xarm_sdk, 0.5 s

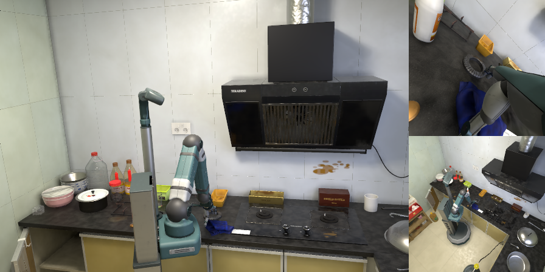R 261 407 51, 0 0 -100, 48 88 0, 96, tips 15 -35 107, 22 129 108, 4 130 109. Base. Camera -9 -1489 1041, 13 96 -23, 99 -15 -5
arm.set_servo_cartesian([260.9, 407.0, 51.4, -180.0, -0.2, 151.5])
arm.set_gripper_position(850)
arm.move_thumb(14.7, -35.4, 107.3)
arm.move_index(21.5, 128.6, 107.7)
arm.move_middle(3.7, 129.9, 108.7)
base.move(0.0, 0.0, 0.0)

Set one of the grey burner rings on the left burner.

arm.set_servo_cartesian([284.2, 485.6, 101.4, -179.9, -0.1, 153.8])
arm.move_thumb(14.8, -30.7, 111.6)
arm.move_index(21.5, 123.5, 112.5)
arm.move_middle(3.8, 123.0, 113.5)
base.move(-0.1, 0.0, 0.0)
